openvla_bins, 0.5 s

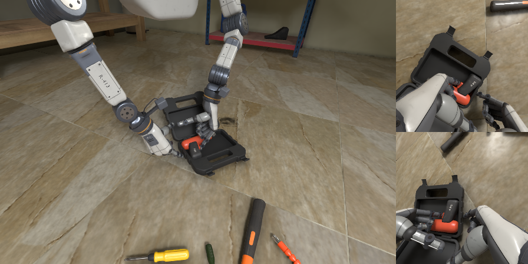R -74 32 719, 42 -1 91, 28 95 -12, 70, tips 15 -12 123, 15 101 125, 6 44 75, -10 40 66, -22 39 59. L -24 13 717, -80 59 11, -58 -70 -41, 72, tips 15 12 123, 15 -107 123, 6 -44 74, -10 -40 66, -21 -39 60. Camera 490, 2 -82 -57

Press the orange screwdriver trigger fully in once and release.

128 128 128 128 128 128 147 128 128 128 128 128 128 128 128 128 128 128 128 128 128 128 128 128 128 128 128 128 152 128 128 128 128 128 128 128 128 128 128 128 128 128 128 128
